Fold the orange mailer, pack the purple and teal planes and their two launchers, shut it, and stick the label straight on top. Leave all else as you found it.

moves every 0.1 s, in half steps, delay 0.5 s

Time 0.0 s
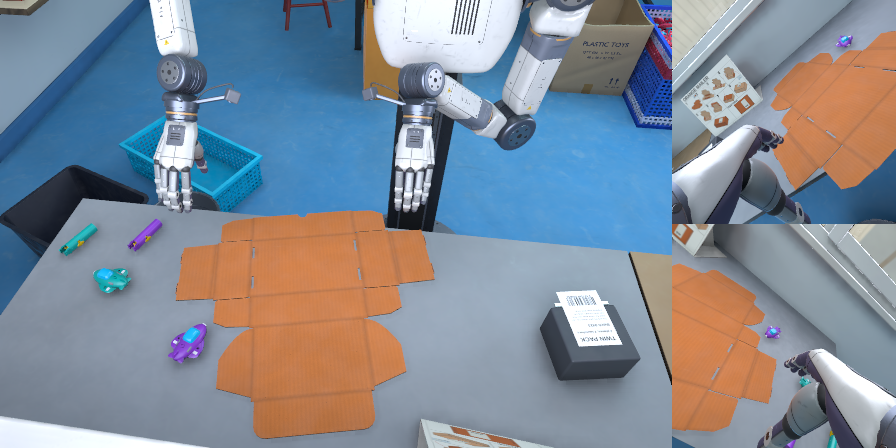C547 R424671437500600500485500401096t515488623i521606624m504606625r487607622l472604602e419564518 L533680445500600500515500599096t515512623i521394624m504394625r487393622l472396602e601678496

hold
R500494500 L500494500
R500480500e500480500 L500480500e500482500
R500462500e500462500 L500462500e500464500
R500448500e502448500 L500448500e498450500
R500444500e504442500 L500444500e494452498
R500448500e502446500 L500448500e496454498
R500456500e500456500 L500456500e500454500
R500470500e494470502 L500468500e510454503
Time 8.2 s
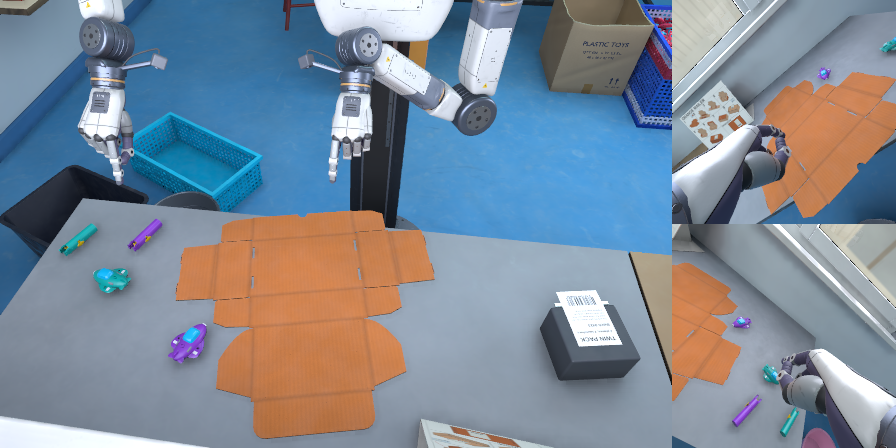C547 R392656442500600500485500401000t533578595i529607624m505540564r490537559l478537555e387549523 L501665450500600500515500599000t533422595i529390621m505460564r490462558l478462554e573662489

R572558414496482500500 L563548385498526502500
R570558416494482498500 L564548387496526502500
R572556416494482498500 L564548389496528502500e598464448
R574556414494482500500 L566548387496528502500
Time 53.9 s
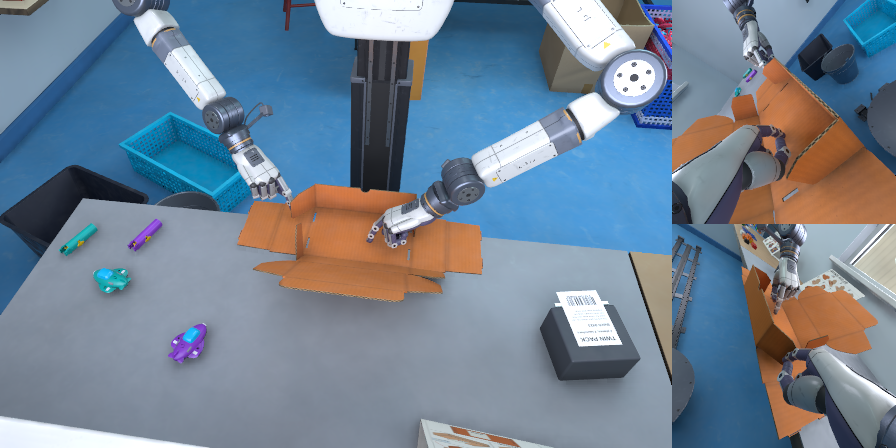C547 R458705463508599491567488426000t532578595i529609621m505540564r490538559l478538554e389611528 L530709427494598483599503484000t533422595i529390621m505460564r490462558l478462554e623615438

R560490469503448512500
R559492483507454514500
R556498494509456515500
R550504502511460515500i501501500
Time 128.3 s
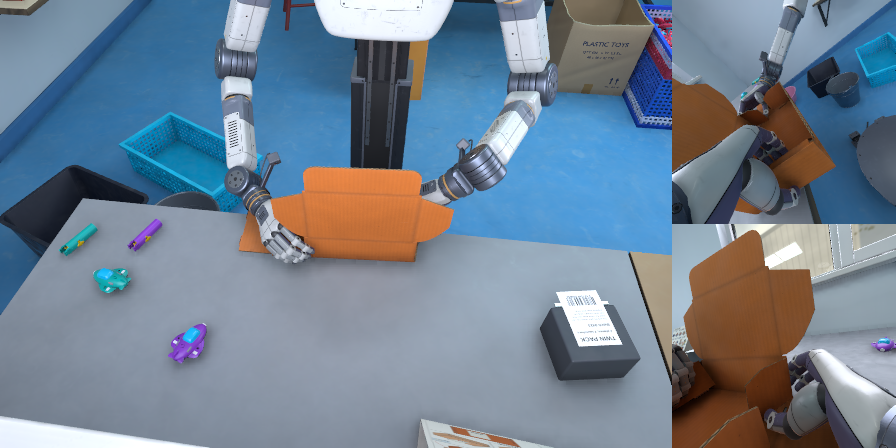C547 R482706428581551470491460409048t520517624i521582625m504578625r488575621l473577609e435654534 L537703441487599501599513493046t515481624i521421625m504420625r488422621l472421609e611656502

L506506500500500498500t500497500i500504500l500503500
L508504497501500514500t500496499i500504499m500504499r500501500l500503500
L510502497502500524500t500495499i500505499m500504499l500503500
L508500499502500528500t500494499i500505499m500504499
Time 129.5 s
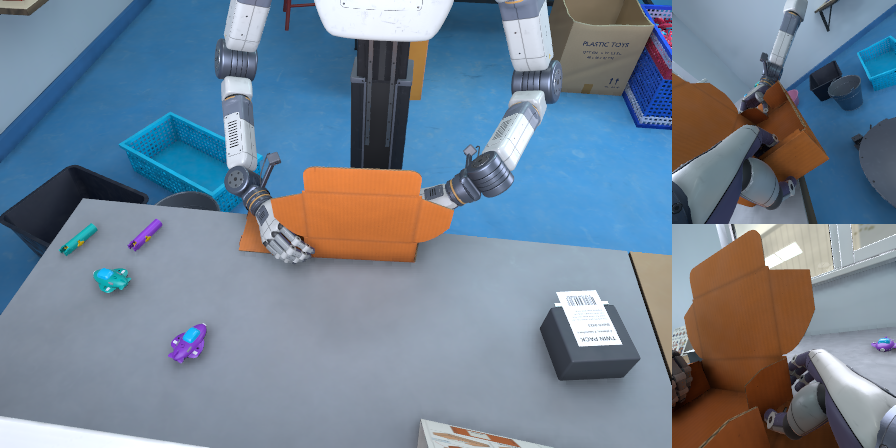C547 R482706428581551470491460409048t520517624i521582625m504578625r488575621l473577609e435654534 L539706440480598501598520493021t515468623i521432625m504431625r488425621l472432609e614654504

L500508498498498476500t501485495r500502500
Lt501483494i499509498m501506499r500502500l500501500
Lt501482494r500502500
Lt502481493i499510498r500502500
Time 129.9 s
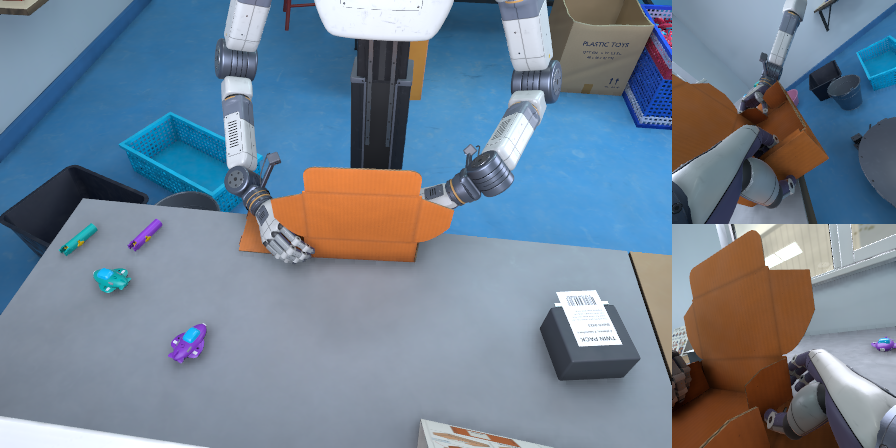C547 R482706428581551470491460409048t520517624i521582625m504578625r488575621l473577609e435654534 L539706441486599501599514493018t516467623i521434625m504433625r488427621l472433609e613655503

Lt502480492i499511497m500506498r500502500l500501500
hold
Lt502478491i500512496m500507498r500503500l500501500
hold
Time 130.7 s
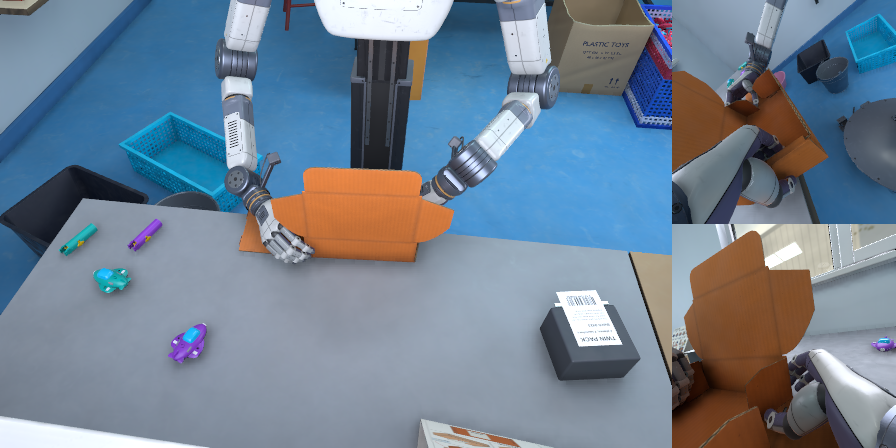C547 R482706428581551470491460409048t520517624i521582625m504578625r488575621l473577609e435654534 L539706440502600499600498494016t516467623i521435625m504435624r488432621l472435609e611656500

L492480501499500492500t500494498i500501500m500501500r500499501
L494476498499500492500t501484494i500506498m500503499r500501500l500501500
L496484498t503474489i500511496m500506498r500503499
Lt503473488l500501500
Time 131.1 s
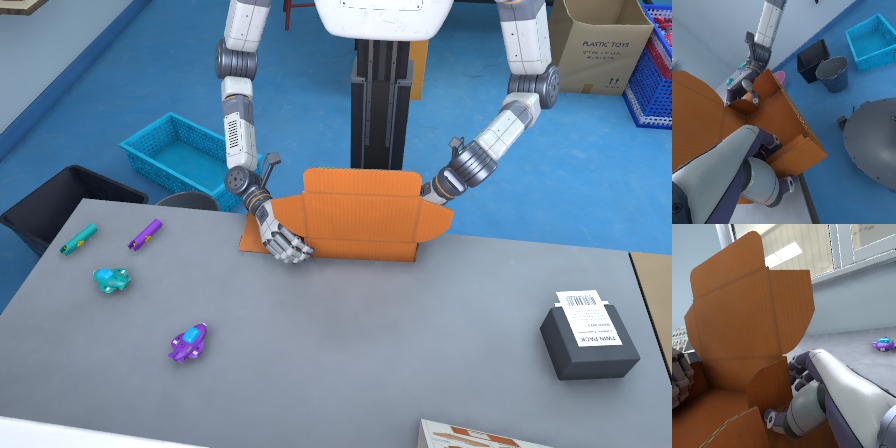C547 R482706428581551470491460409048t520517624i521582625m504578625r488575621l473577609e435654534 L539706440502600499600497494014t516466623i521437624m504436624r488435621l472436609e611656500

Lt503473488i499513496m500507498l500501500
L498500500503500512500m500507498
L502500500504502528500t502474488i499512496l500501500e514494521
L506500500503502542500t502477490i500510497m500506499r500501500
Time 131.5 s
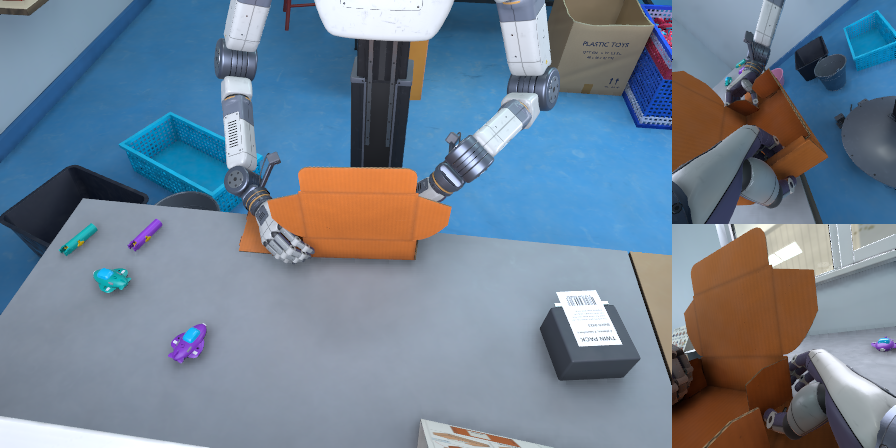C547 R482706428581551470491461409048t520517624i521582625m504578625r488575621l473577609e435654534 L539704441506600499600494494015t516467623i521437624m504436624r488435621l472437609e611656499

L508500499504500548500m501506498l500501500
L506500500504498548500i499512496m501507497
L506500498504498546500t502478490i499514495m501509497r500501500l501503500
L506498496501498540500i499512495m500507497l501503499
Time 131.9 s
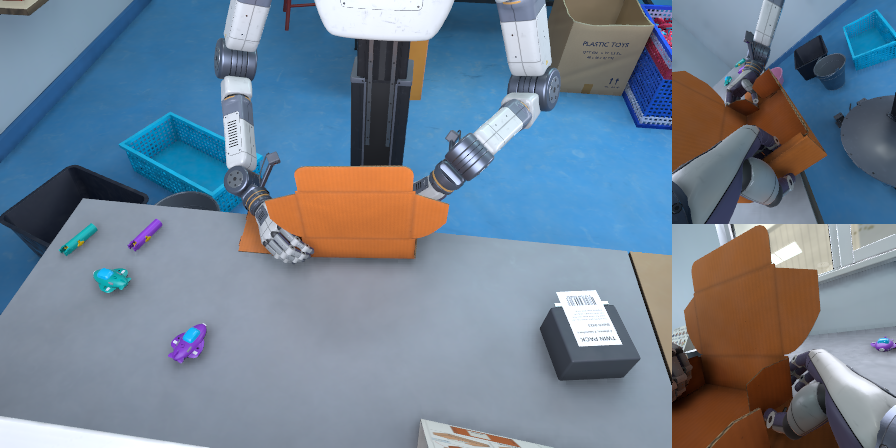C547 R481706427581551470491461409047t520518624i521582625m504578625r488575621l473577609e435654534 L539703440506600499600494494004t516461621i521442623m504440623r488438620l472438609e611656499

L506498496501498534500t501474488i500510496m500505498r500501500
L504498498502496524500t501472487i500509497
Lt500472487m500503499r500501500l500501500
L500494500501498510500i500508498
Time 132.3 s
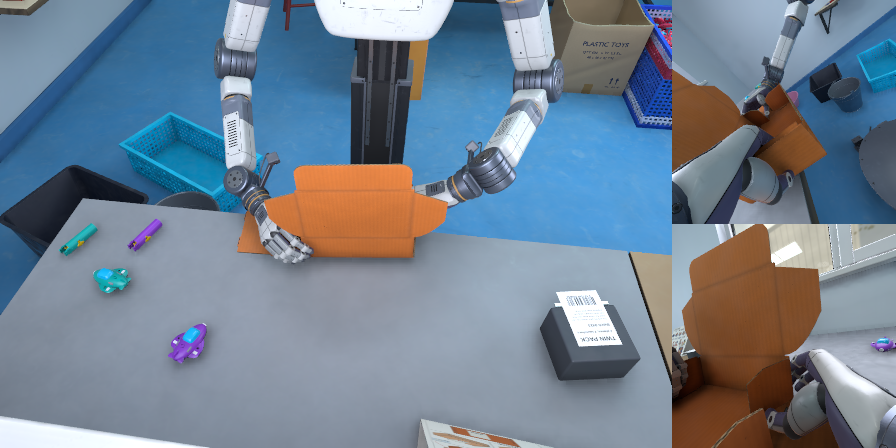C547 R481706427581551470491461409047t520518624i521582625m504578625r488575621l473577609e435654534 L539703441478598502597522493004t516460622i521442624m504441624r488438620l472437609e615654504

hold
L496494500498500496500
L494494500498500474500t500472488m500503498r500501500l501501500
L490494501497500458500t500486495i500503499m500501499l500501500e503500484
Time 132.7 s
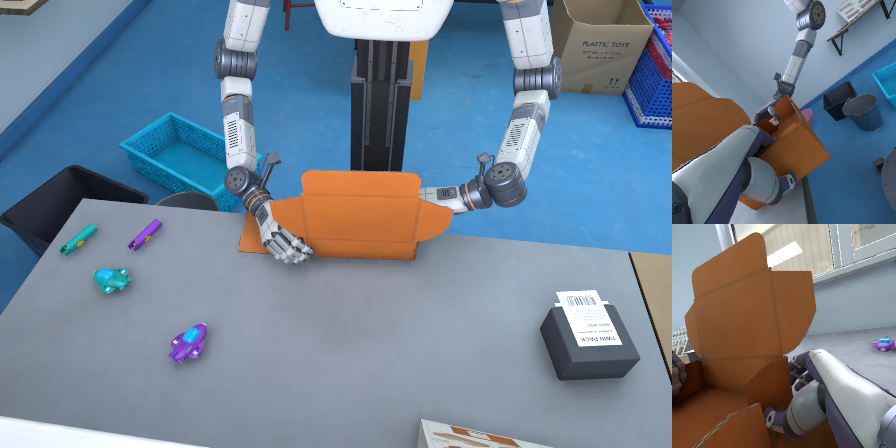C547 R482706427581551471491461408047t521518624i521582625m504578625r488575621l473577609e435654534 L540704440460592503591540493006t517465624i521444623m504444624r488439620l473437609e614654506

L490496501496498450500t501501500i500499500m500501500r500499500l499500500e494504478
L490504501496498452500t501505501i500498500m500499500r500498500l499497500
L494512500497498460500t500502500i500500499m500501500r500500499l500501500
L498518498498500472500t500501500i500499500m500499500r500501500l501500500
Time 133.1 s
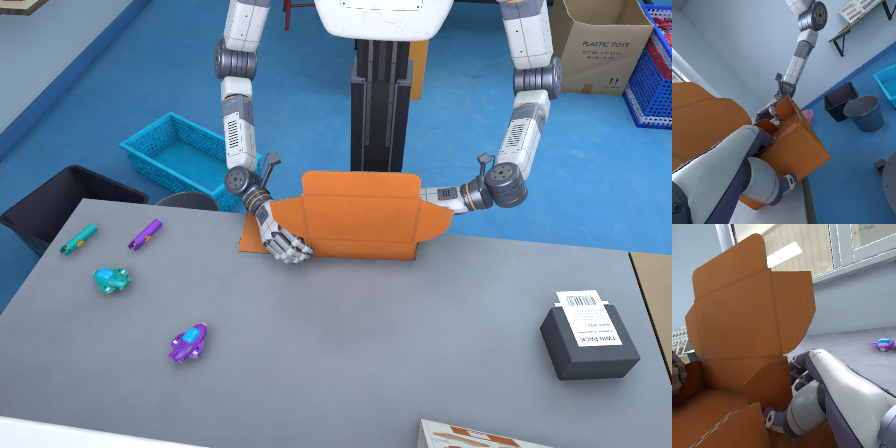C547 R482706427581551470491461408047t521518624i521582625m504578625r488575621l473577609e435654534 L540704440461592503592539493006t517465624i521443624m504444624r488440620l473437609e615654505

L500520500t499500500i500497501m500499501r499498501l500501500
L502518500t498497501i500500502r499501502l500504500
Lr500502501
Lt499496500i500504500r500504500l500505500
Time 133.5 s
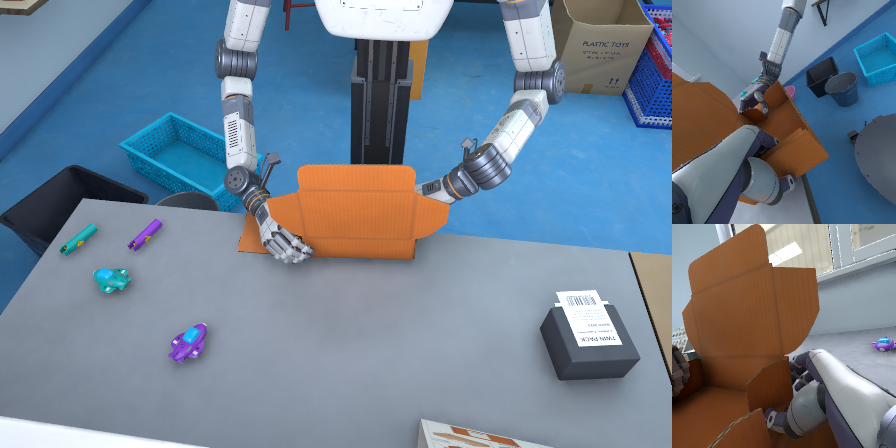C547 R482706428581551470491460409047t520518624i521582625m504578625r488575621l473577609e435654534 L539703441491600501599509493009t517466624i521442624m504442625r488439620l472436609e614654501

Lt500494500i500506500r500505500l500504500
Lt501492497i499505498m500502499r500506500l500504500
Lt502480492i499510496m500505498r501503499
Lt504470485i499515493m500508497r501505498
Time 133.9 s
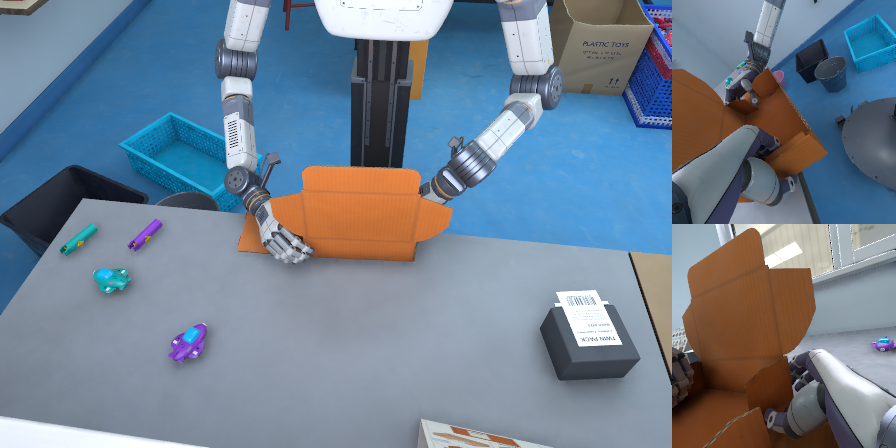C547 R482706428581551470491460409047t519518624i521582625m504578625r488575621l473577609e435654534 L539706440503600500600497493011t516466624i521440625m504441625r487439621l473438609e612655499

Lt504469485i499516493m500508497r501506498
Lr500505498l500502499
Li498516493
L500500500500498500500r501506498
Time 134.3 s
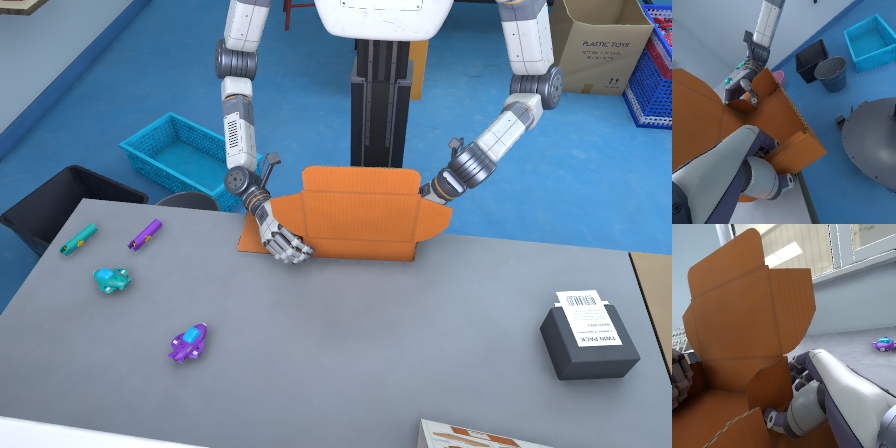C547 R482706428581551470491460409047t519518624i521582625m504578625r488575621l473577609e435654534 L539707440503600500600497493007t515464625i522443626m504441625r487443622l473443609e612655499

Lr501505498
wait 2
R498502498498504502500 L499498492500502500500
R498502498498506502500 L501498486500504500500
R496502498500508500500 L500498480500506500500
R496502498500508500500 L500498478500508500500
R496504498500508500500 L498500478500508500500
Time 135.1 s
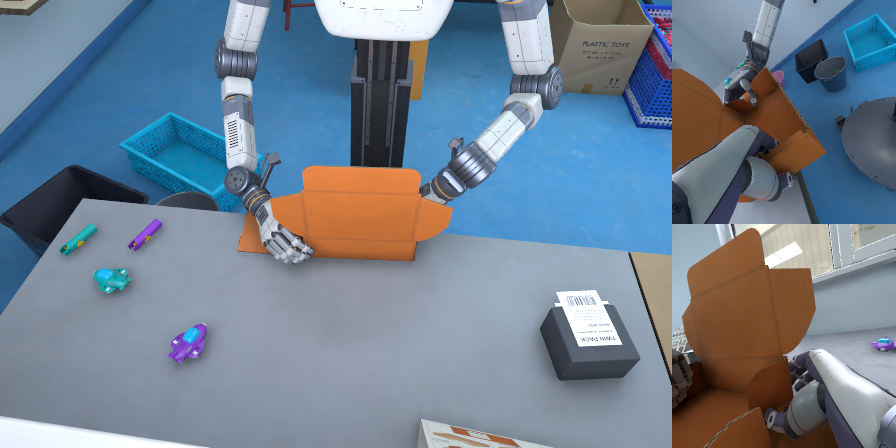C547 R482706428581551470491460409047t519518624i521582625m504578625r488575621l473577609e435654534 L539707441503600499600497493003t516462624i522444625m504443625r487443622l472444609e612655499

R496504498500508500500 L499500482500506500500t502477490i498512495m501506497r500504498l501501500
L497496488500502504500t501492497i499504498m500502499r500501499
L500488494501500508500t500501500i500499500m500499500r500499500l500499500
L500470498t500503500i501497500m500497500r500497500l500498500
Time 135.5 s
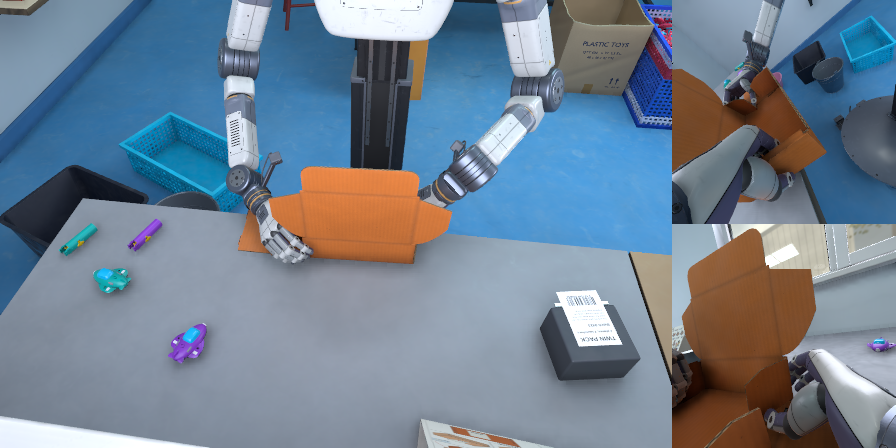C547 R481706427580551467488460409047t519518624i521581625m504578625r488575621l473577609e436655535 L540707438503600499599497489003t516462624i522444625m504443625r487443622l472444609e612655496

L500450500t500500499i501499500m500499500r500499500
R500504500498500502500 L500428500t500501500i501498500m500497500r500497500l500498500e507496491
Rt496498500i500498500m500499500r500498500l500498500 L500416500t500499500i499500500m500500501r500503500l499500500e507496485
L500426500t500494499i499502500m500501500r500505500l500502500e505498486
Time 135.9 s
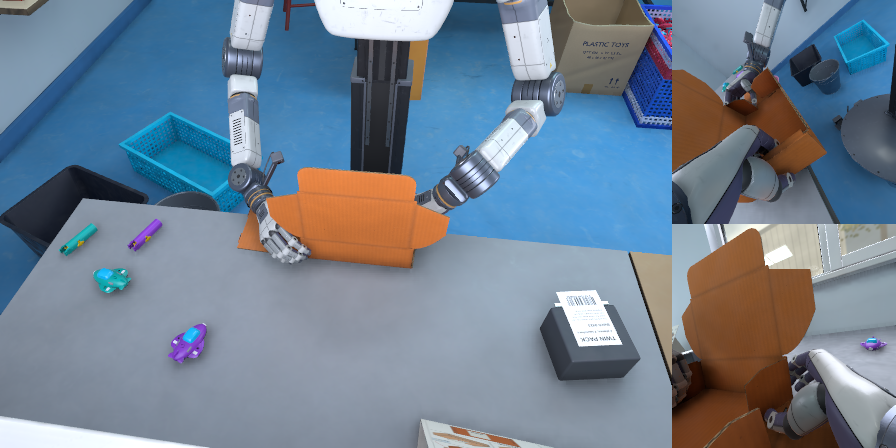C547 R481706427578551464484461410047t519518624i521581625m504578625r488575621l473577609e438655536 L539706435502600499599498485005t515463624i521443625m504443625r487443622l473444609e611655492

L500450500t501487496i499506498m500504499l500503500
Lt502479492i499511496m500506497
L500502498t503474487i499514494m501508496r500502500l500502500
L500516500t499505503i500501501m500503501r500504500l500504500
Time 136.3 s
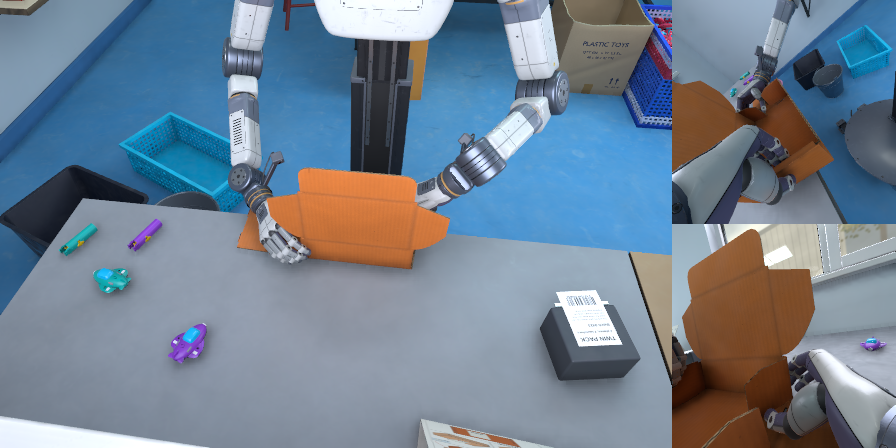C547 R480706427578551464484460410047t519518624i521581625m504578625r488575621l473577609e439655537 L539696435500600499599500486010t515466624i522441625m504440625r487440622l473441609e613654491

L498522500t500507504l500503500
L498520500t500506503i500502501m500501502
L500516500t500500501i500504500m500503500
L502512500t501497499i500502499m500501500r500502500l500502500
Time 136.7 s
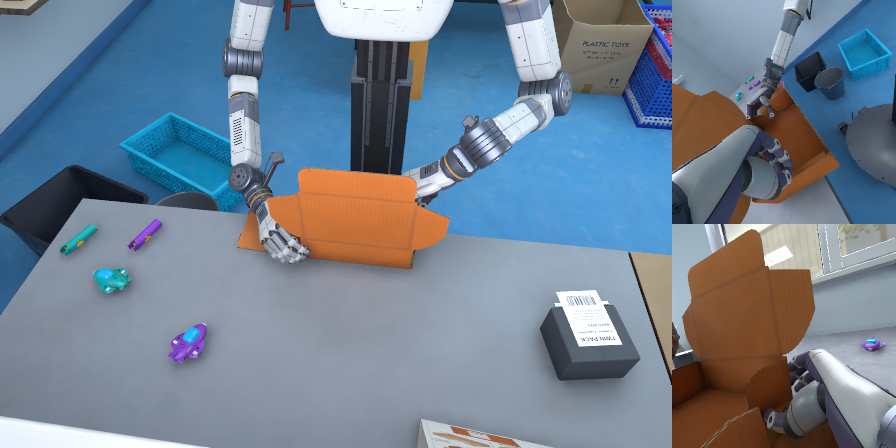C547 R480706427578551463484460410047t520518624i521581625m504577625r488573621l473575609e439655537 L539687435500600499599500486000t515454621i521445624m504445623r487446622l473444609e614654489

L502510500t501495498i500502498r500501500
L502496500t501497499i500500499m500499500r500499500l500499500
L502480500t500504500i500496500m500495500r499493501l499495500
L496476500t500508501i500494501m500493500r499489501l499491500
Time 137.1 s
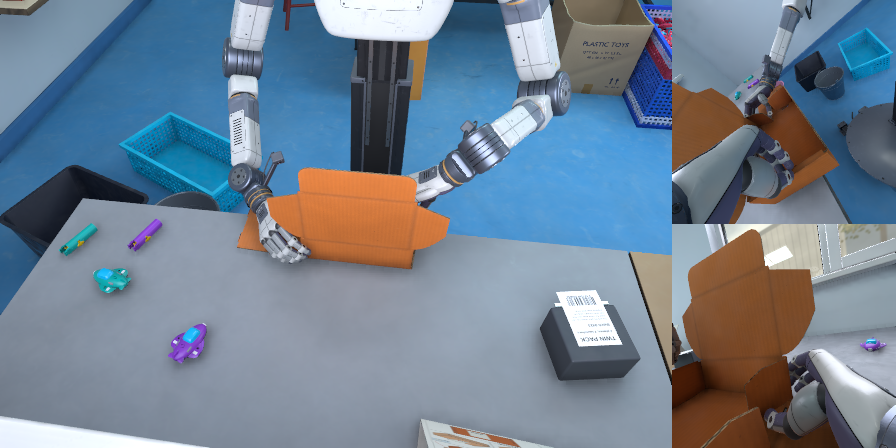C547 R480706427578551463484460410046t520518624i521581625m504577625r488573621l473575609e439655537 L539690435499600499599500486000t515459624i521446626m504447625r487449622l473447609e614654490

Rt495494500i500502500m500505500r500510500l500509500 L490480501t500509501i500494501r501491500l500493500
Rl500510500 L484488501500498500500t500508501i500494501m500494501r501493499l500493500
L482490503500494500500t500506500i500495500m500495500r501495499l500493500
Rt495493500 L478494506502486500500t500505500i500495500m500495500r500495499l500493500
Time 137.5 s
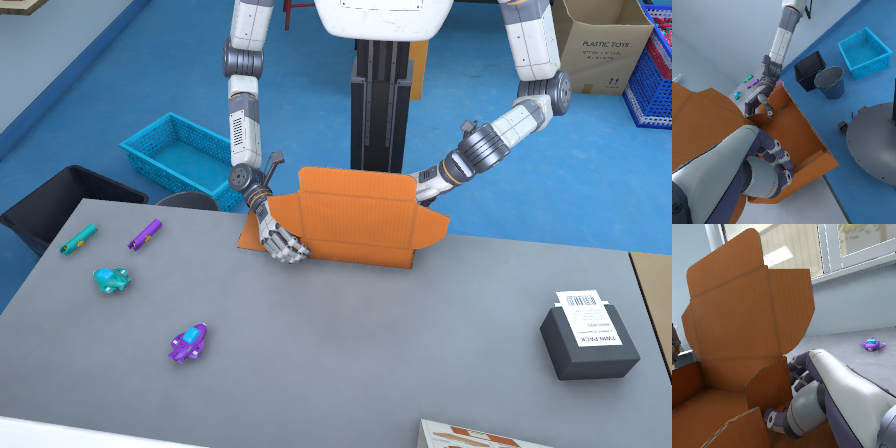C547 R480706427578551463484460410046t520518624i521580625m504577625r488573621l473575609e439655537 L539690435500600499599500486000t515458623i521446625m504446625r487449622l473447609e614654490

Rt494492500 L475498508500480500500t500504500i500496500m500496500r500496500l500495500
Rt493491500 L471502510500472500500t500505500i500495500m500496500r500496500l500495500
Rt492490500 L469504512500466500500t500505500i500495500m500495500r500496500l500495500e469516544
Rt491489500 L469508512500464500500t500505500i500495500m500495500r500496500l500495500e466516551
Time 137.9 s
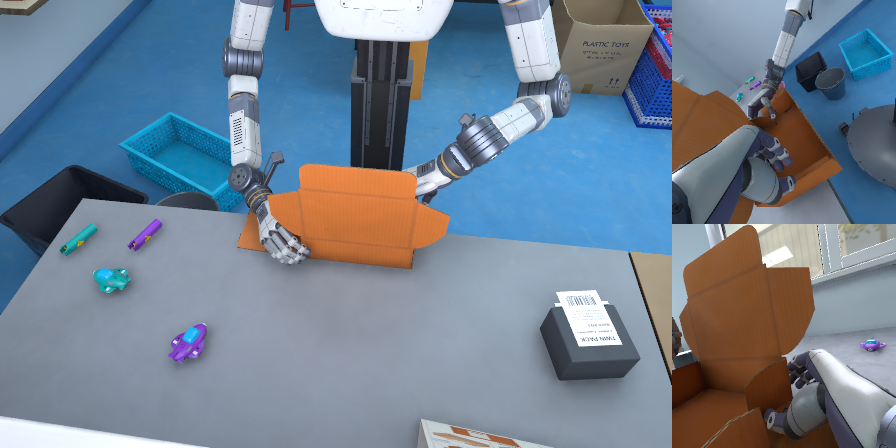C547 R480706427578551463484460410050t520517624i521582625m504581625r488582621l473584610e439655537 L537686435500600499599500486014t515468624i521439626m504438625r487438622l472438609e613654488

Rt490488500 L469510512500466500500t500505500i500496500m500495500r500495500l500496500e464514551
Rt490488500 L473516510500472500500t500505500i500496500m500496500r500495500l500496500
Rt489487500 L479524508500476500500t501505500i500496500m500496500r500495500l500495500
R500508502t489486499 L484530505498482500500t501504500i500496500m500496500r500496500l500496500
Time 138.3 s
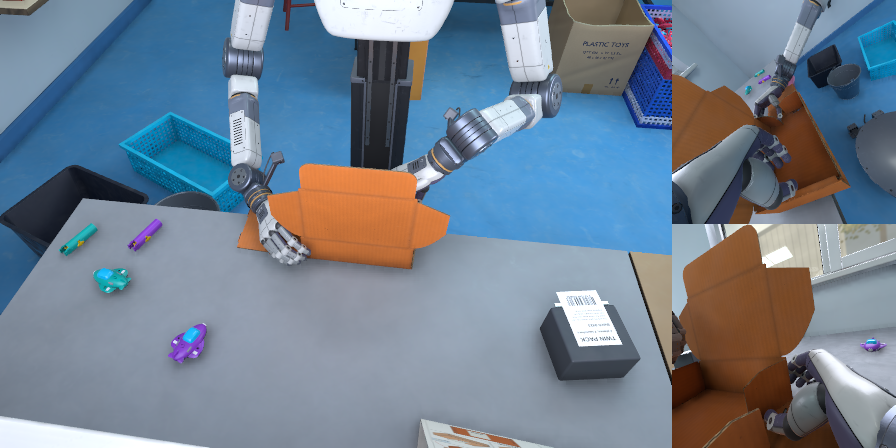C547 R480706427578551463484460410051t519516624i521582625m504582625r488583621l473585609e439655537 L532686437500600500600500501025t515473624i521433626m504433625r487432622l472430609e610656492

Rt488486499 L486534505498488500500t500505500i500495500m500495500r500496500l500495500
Rt488485499 L488538505500492500500t500504500i500496500m500496500r500496500l500496500
Rt487485498 L490538503500492500500t500505500i500495500m500496500r500495500l500496500
Rt487484498 L492542503500492500500t500504500i500496500m500496500r500496500l500496500
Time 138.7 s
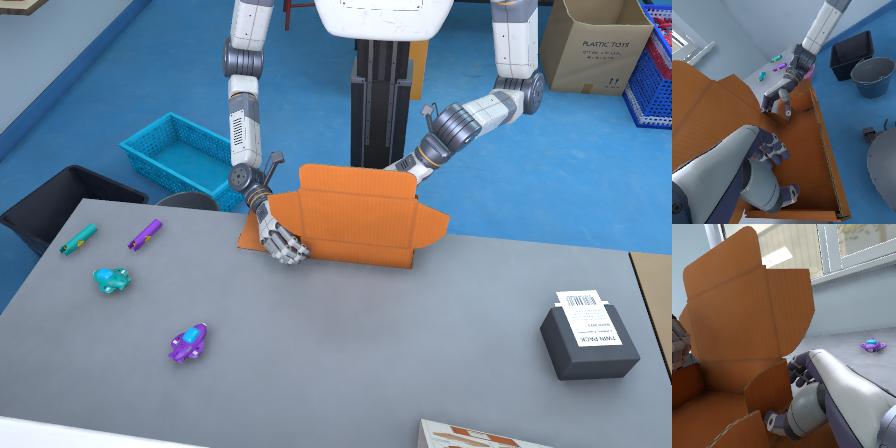C547 R481706426578551463484460410052t518515624i521582625m504582625r488583621l473585609e439655537 L527688439500600500597500522037t514479624i521427626m504427625r487426622l473425609e603659500

Rt487484498 L494544502t500505500i500495500m500496500r500496500l500496500
Rt486483498 L496548500t500505500i500496500m500496500r500496500l500497500
L498548498t500505500i500496500m500496500r500496500l500496500
Rt486482497 L500538500t500503500
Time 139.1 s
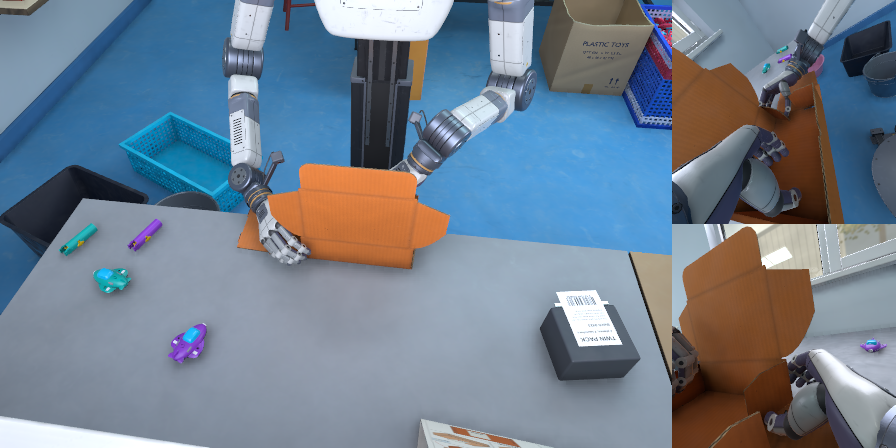C547 R481705426578550463483460410052t517515625i521582625m504582625r488583621l473585609e439655537 L524695440500600500595500530048t515484624i521422626m504421625r487421622l473419609e600659506

Rt485482497 L500530500t500502500i500498500m500498500r500498500
Rt485482497 L500520500
R500510504500498502500 L498516500
R502504506500490502500t486483497 L500516500m500498500
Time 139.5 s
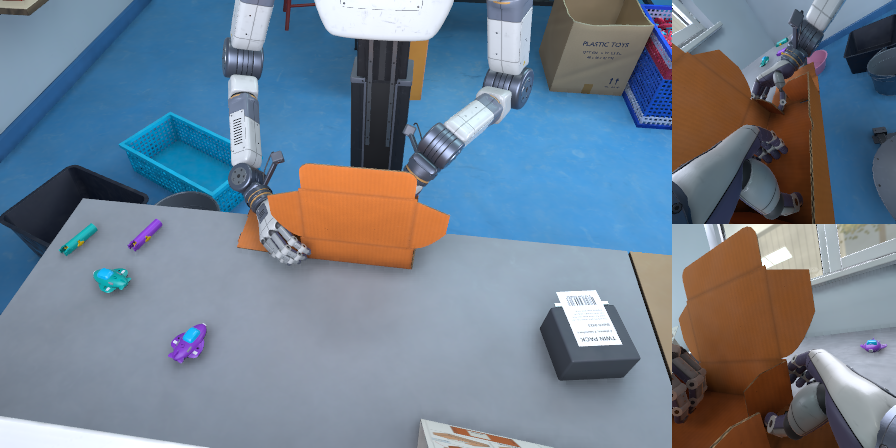C547 R481705426578550463483460410053t517514624i521582625m504582625r488583621l473585609e439655536 L523702440500600500594500533057t515489624i521417626m504417625r487416622l473414609e599659508

R500494504500482502500t486481496i500503500m500503500r500503500l500502500
R482486501500478502500 Li499497500
R458484497498480502500t490482496i500504500m500505500r500504500 Li499496500
R424480504498494502500t493489497i500503500m500503500l500502500e448476500
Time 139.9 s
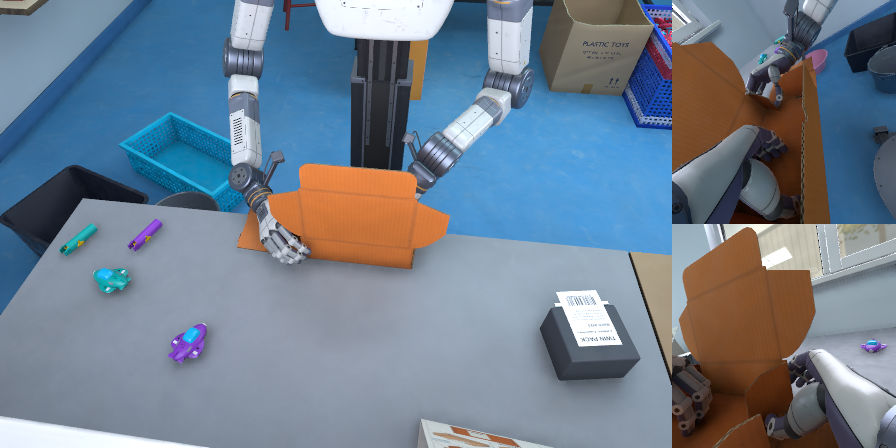C547 R481705426578550463483460410054t516513624i521582625m504582625r488583621l473585609e439655536 L523707440499600499594501533063t515493624i521415626m504415625r487413622l473411609e599659508

R401478516500510502500t496491498e458470531 Li499495500m501499501
R405480547508522499500t503499501r500501500l500502499 Lt501498501
R426486576516524497500t508508503i500503500m500502500r500503500l500503499e495462595 Li499494500
R452496602522520494500t510511504i500504500m500504500r500504500l500504499e506456606 Lm500498501
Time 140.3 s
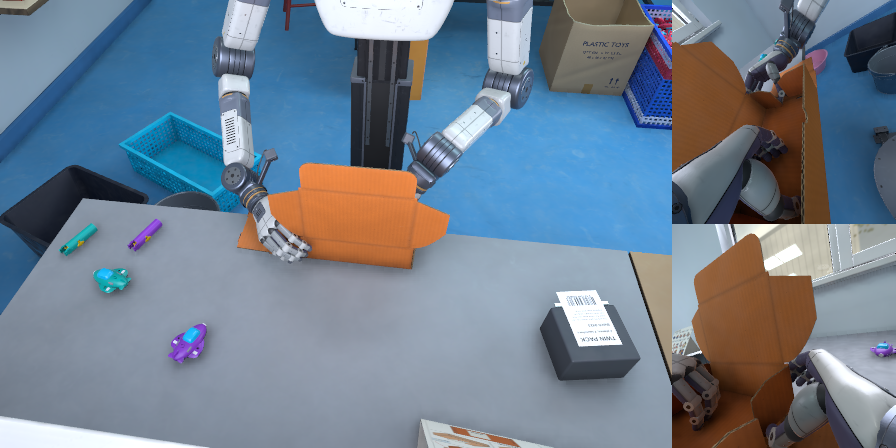C547 R480703427581550471493460409069t509501623i521585625m504585625r488585621l473587609e433654534 L523708440499600499594501533064t515494624i521416625m504414625r487413622l473411609e599659508

R468504613524518494500t507507502i500504500m500505500r500504500l499505498e508448604 Lt500498500m500499501e493500509
R481508616524516494500e503440598 Lt500494500i501503500m500501500
R483508618525516492500t501499500i500503500m500503500r500503500l499504498e513438595 Lt500488500i501507500m500503500
R483506618525516492500e519436589 Lt501483499i500509500m500504500
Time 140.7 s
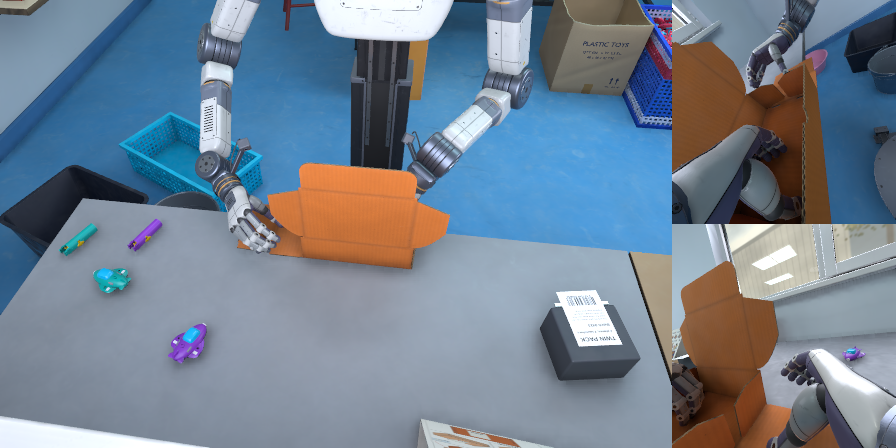C547 R463699433579552467487462408080t506492621i521587625m504587625r488588621l473588609e425648539 L523707440499600499594501533066t515495624i520413626m505414625r487413622l473411609e599659508

R483508620525516492500t500498500i500503500m500502500r500503500l499506498e529434586 Lt501484499
R483508620526516494500t500498500m500502500e532434578 Lt501487499m500502500
R484508612524514494500e541442569 Lt500493500i500504500
R489504571516510497500e531464544 Lt500497500i500502500m500499500
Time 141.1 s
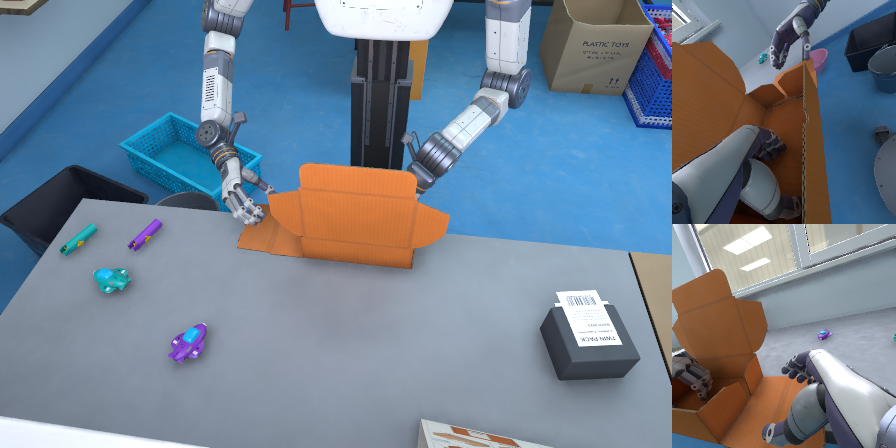C547 R456699455577554466474477406076t515501624i521591625m504592625r488592621l473590609e426638559 L523708440499600499594501533066t515494625i521412625m505414625r487413622l473411609e598659509

R494502531 Lt500499500i500501500
Lt500500501m500498500
Lt500501500
Lt500501500i501500500
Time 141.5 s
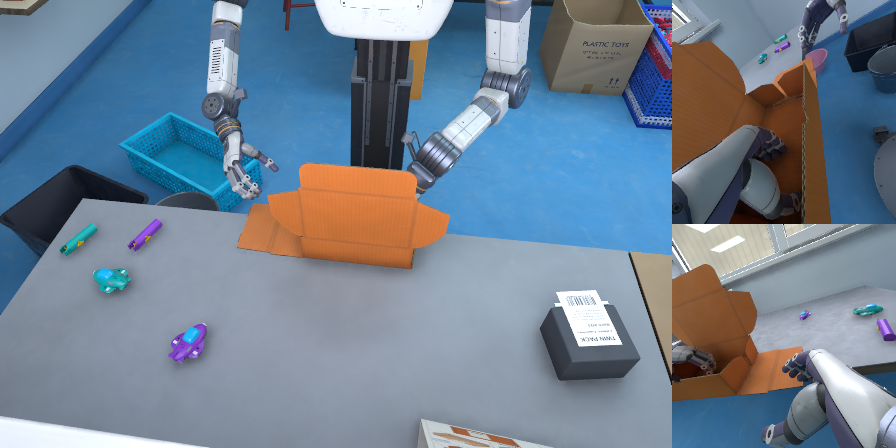C547 R453701478575557467463495407081t515499624i521595625m504595625r487595621l472595607e431625576 L523707440499600499594501533058t515489624i521415625m505416625r487413622l473411609e598659509

Lt500502500
Li500499500
Re526512502 Lm499499500
Re557526506 Li500499500
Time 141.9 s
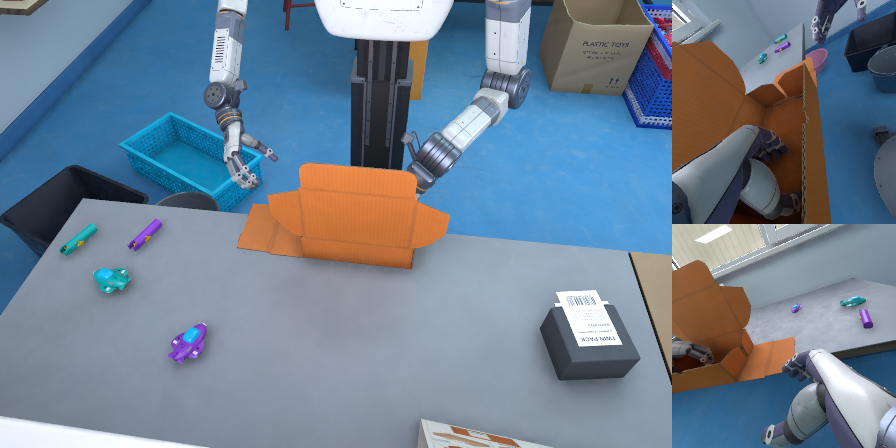C547 R451701485575558467460500408082t515498624i521595625m504595625r487595621l472596607e435621582 L523707440500600499594501533058t515489624i521415625m504416625r487413622l473411609e598660509

Re579534506 Lt500502500
R502500498500500500500e584538500
Re590540493 Lm500499501
R500502498e593544485
Re596546477
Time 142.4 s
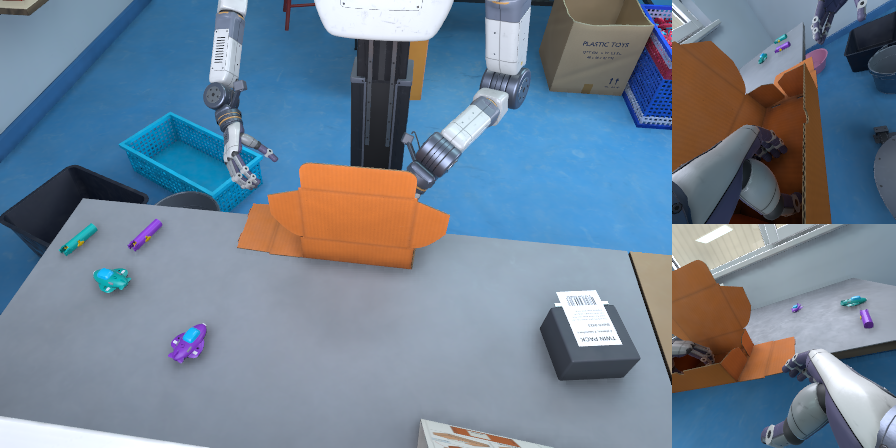C547 R452701484575557467460500408082t515498624i521595625m504595625r487595621l472596607e436621582 L523708440500600499594501533059t515490624i521416625m504415625r487413622l473411609e598660509

Re596546467
Re595546455
Re592546445
Re582542442
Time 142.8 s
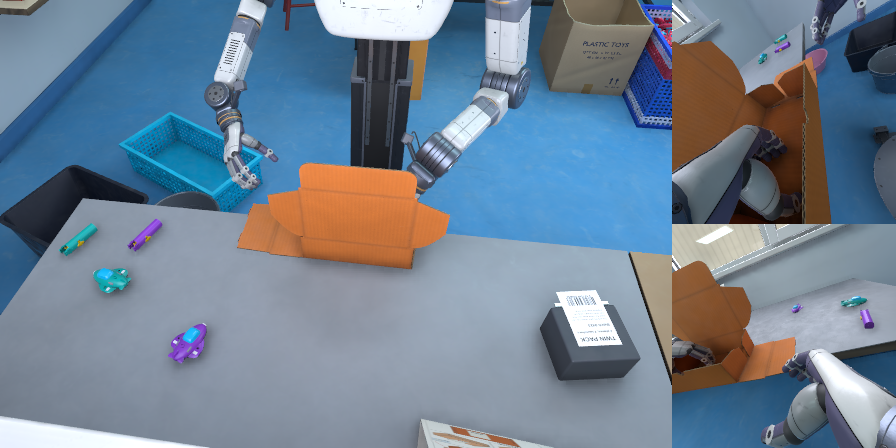C547 R452701484575557467460499408082t515498624i521595625m504595625r487595621l472596607e452628582 L523708440499600499594501533059t515490624i521415625m504415625r487413622l473411609e598659509

Re551526458
hold
hold
hold
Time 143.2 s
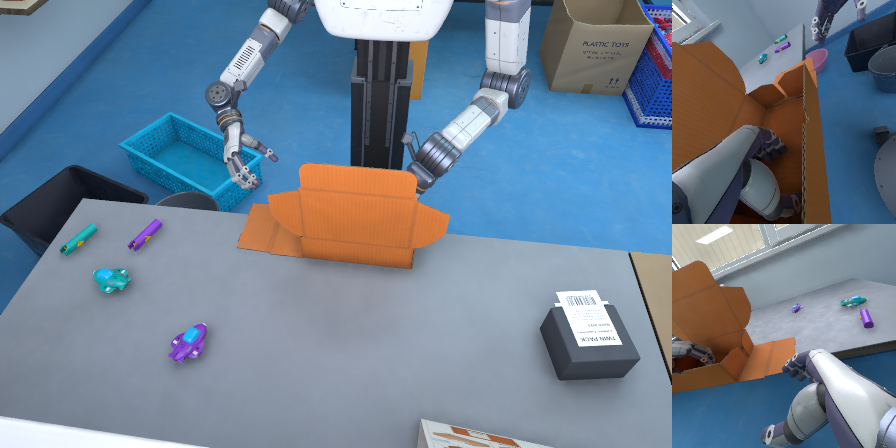C547 R452701484575557467460499408082t515498624i521595625m504595625r487595621l472596607e471637576 L523708440499600499594501533059t515490624i521415625m504415625r487413622l473411609e598660509

hold
R500534496r500501500e478504502
R498568494t500499500i500501500m500501500l500501500e456510499
R495588488500502500500e439514495
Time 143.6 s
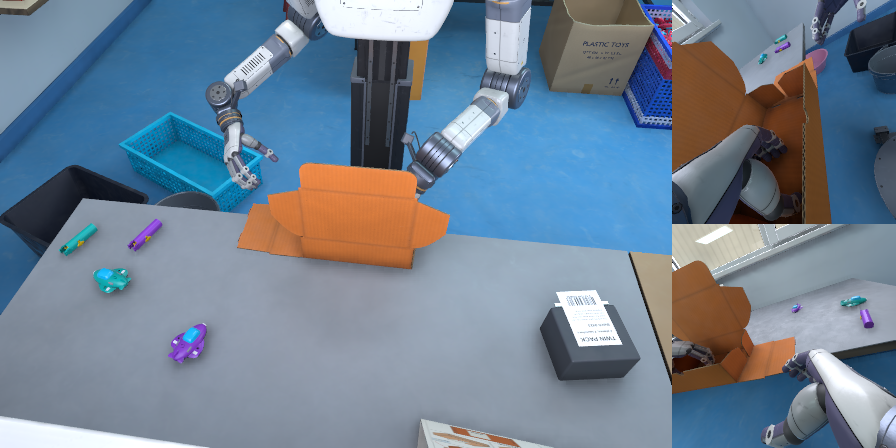C547 R452701484575557467460499408082t515498624i521595625m504595625r487595621l472596607e482642568 L523708440499600499594501533059t515490624i521415625m504415625r487413622l473411609e598659509

R494580476e439518487
R498558452e438518483
R503528432e437514485
R502484446e439490511
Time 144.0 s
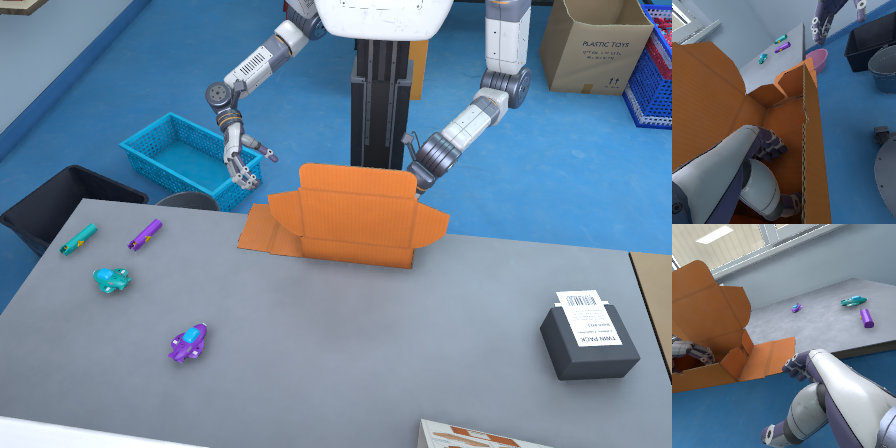C547 R452703484575557467460499408082t515498624i521595625m504595625r487595621l472596607e481643568 L523708440499600499594501533059t515490624i521415625m504415625r487413622l473411609e598659509

R502448474500498502500e441466537
R502428494494494502500e445456546
R502426496486488505500e460468533
R501432490477478508500
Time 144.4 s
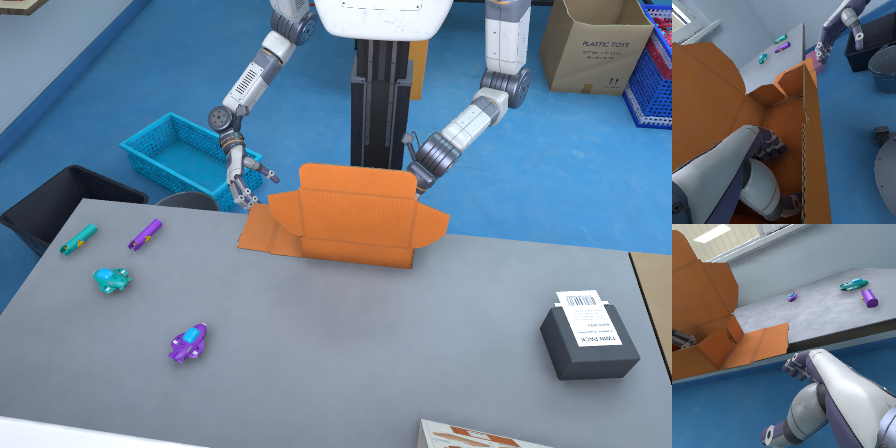C547 R451718480575557466460499409083t515497624i521596625m504596625r487596621l472597606e469646566 L523708440499600499594501533060t515490624i521415625m504415625r487413622l473411609e598660509

R501438484469470510500
R502446480463464511500
R504456478461464513500
R506468475461462513500i501501500
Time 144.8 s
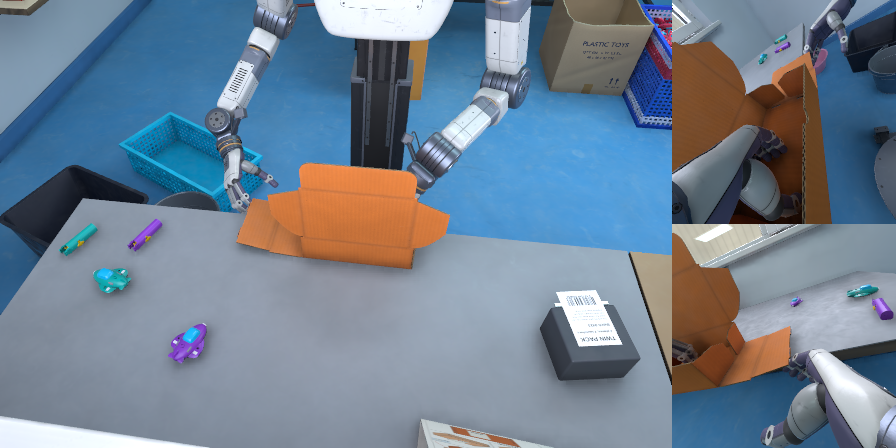C547 R451711473575557467461498408083t515497624i521596625m504596625r487596621l472597606e457642571 L523708440499600499594501533060t515490624i521415625m504415625r487413622l473411609e598659509

R508474471463462513500
R508480469463462513500
R510482469463462513500
R512484467463462513500i501502499
